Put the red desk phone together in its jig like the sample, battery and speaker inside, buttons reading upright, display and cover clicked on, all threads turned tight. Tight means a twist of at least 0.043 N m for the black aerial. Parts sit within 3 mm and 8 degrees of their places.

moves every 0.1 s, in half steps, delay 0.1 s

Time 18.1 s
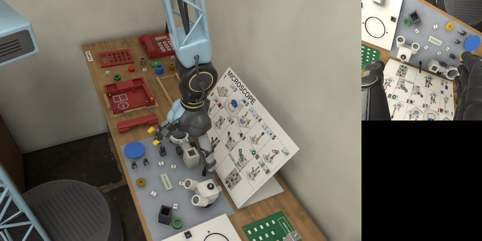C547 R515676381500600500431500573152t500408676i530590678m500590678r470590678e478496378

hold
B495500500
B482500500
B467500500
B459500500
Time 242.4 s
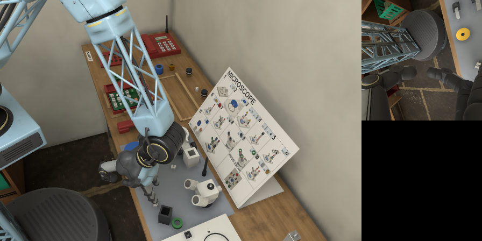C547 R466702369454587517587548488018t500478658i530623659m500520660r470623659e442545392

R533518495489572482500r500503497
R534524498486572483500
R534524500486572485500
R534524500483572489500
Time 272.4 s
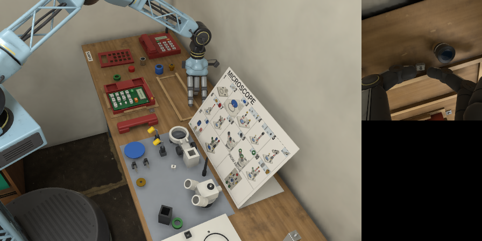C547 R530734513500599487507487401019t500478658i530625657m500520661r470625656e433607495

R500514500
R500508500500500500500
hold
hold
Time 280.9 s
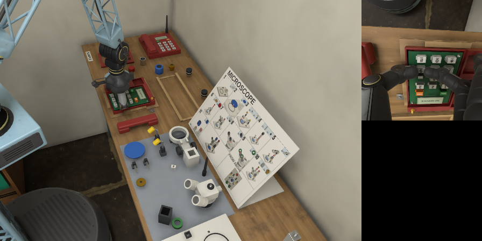C547 R448729484498600506462494592010t500481658i530609669m500514660r470615665e432550445

Rt500499500
Rt500498500i500502499m500503500r500501499
R500498500t500499500i500504498r500502498
R501484498500502500500m500503500
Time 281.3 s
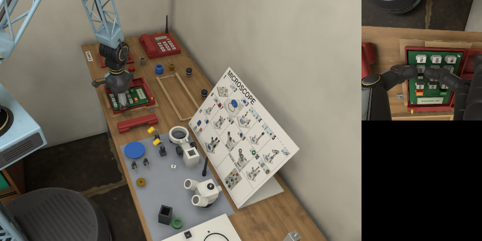C547 R448729484498600506462494592013t500480658i530612668m500516659r470616665e432550445

R501460496i500503497r500503498
R507444475497514497500i500505496r500505496
R517442444491534495500r500506495
R523446423487548494500t500501500i500507494
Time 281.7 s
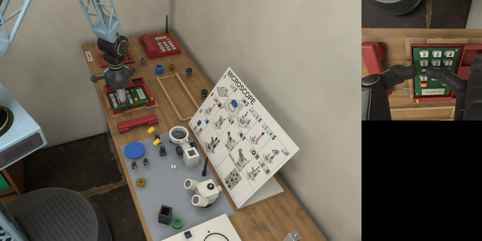C547 R450719479500600503473497596015t500479658i530613667m500517660r470621661e425542439

R530452413485554494500i500505496r500504497
R532456407485554495500i500505496
R532456407482556497500r500501499
R532456407482556499500i500505496r500501499
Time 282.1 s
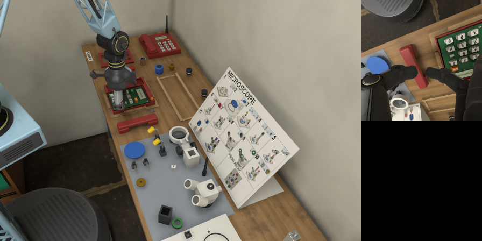C547 R457709460503600492512507599014t500480658i530616665m500517660r470623659e414535433

R531456409482556499500i500505496
R534456408481556501500i500505496
R534456406480556503500i500505496
R537462405481558507500i500505495
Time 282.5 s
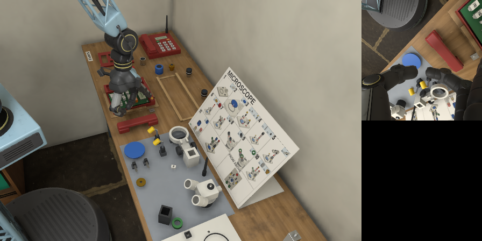C547 R463699440497598481550518584014t500480658i530621661m500517660r470623659e410532429

R537472403483560508500
R540484399483560509500i500504496
R539492399482560511500i500503497
R539498397483560514500i500503497
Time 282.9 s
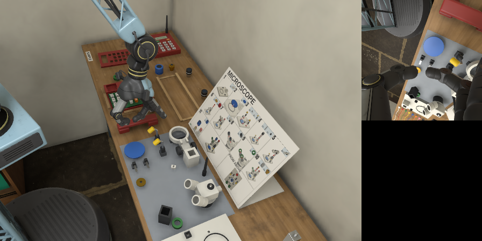C547 R471695419480595474579531552014t500480658i530620661m500517660r470623659e418535426

R539500397487560515500
R537516405490556514500i500503497
R531542417492548512500i500503497
R520566446494532507500i500503497
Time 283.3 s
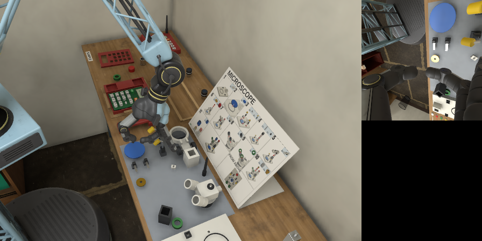C547 R478699399461590480589542515014t500480658i530618663m500517660r470623658e435544424

R509578476i500503497
R501572496498502499500
R499556502
R501534502
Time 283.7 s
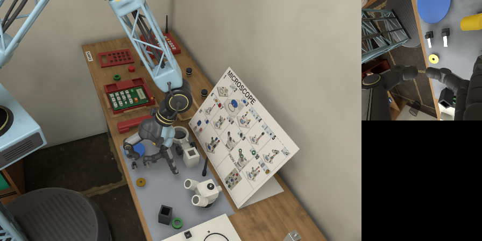C547 R479713396458589481589544508014t500480658i530616665m500517660r470623658e447554425

R499514502i500506495
hold
hold
Ri500505496
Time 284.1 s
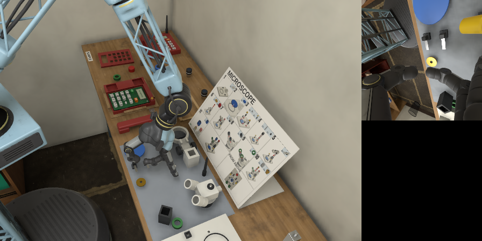C547 R479715396459589481590544509014t500480658i530618663m500517660r470623658e448555426

R502500501i500505496
R506504502i500505496
R510506503i500504496
R510506503i500503497
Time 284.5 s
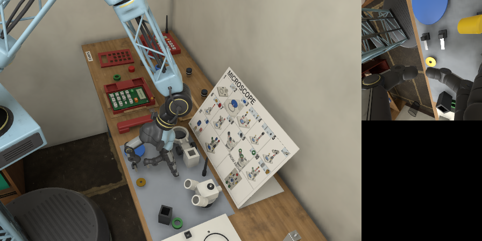C547 R480716396459589481590543509014t500480658i530622659m500517660r470623658e449555426

R510506503
R508506502
R506508502
R504510501
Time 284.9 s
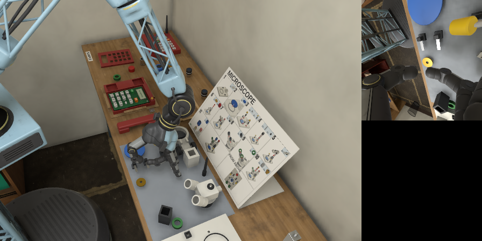C547 R481717397459589481590544509014t500480658i530624657m500517660r470623658e450557426

R502512501
R500512500
R501510498
R500510500
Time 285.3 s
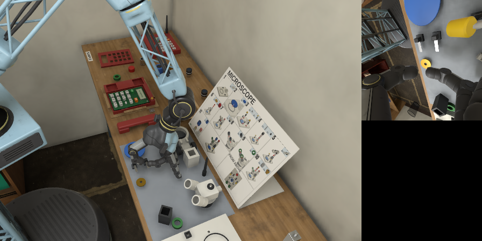C547 R482720397459589481590544509014t500480658i530624657m500517660r470623658e452559427

R500512500
hold
R500500500
hold
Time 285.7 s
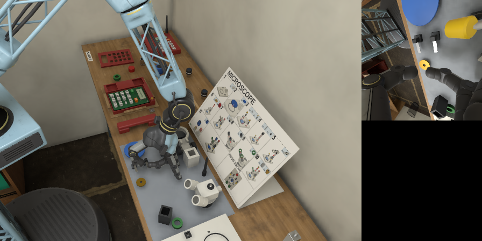C547 R482721397459589481590543509014t500480658i530625656m500517660r470623658e452559427

hold
Ri500499501
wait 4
R498504499
R497504497
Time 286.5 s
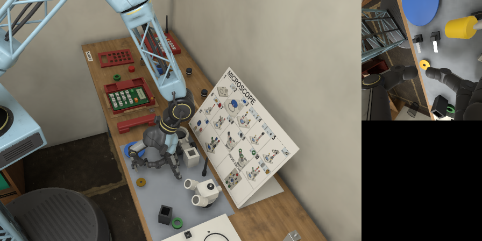C547 R482721397459589481590543509014t500480658i530625656m500517660r470623658e452559427

R494504492
R491504487i500498502
R491502487
R489502486i500497503
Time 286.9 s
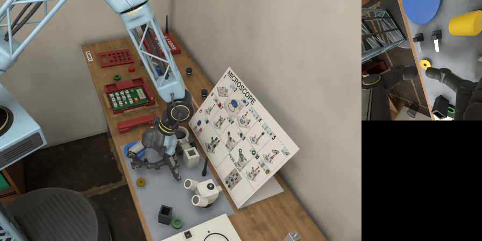C547 R481721395460590481590542509014t500480658i530626655m500517660r470623658e452559425

R487502481
R484502476i500498502
R481502473i500496503
R481502473
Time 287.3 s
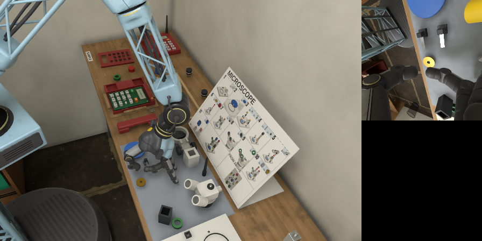C547 R478721391460590481590542509014t500480658i530626656m500517660r470623658e452558423

R481502471
R481502471
R479502473i500496503
R479502473i500497503
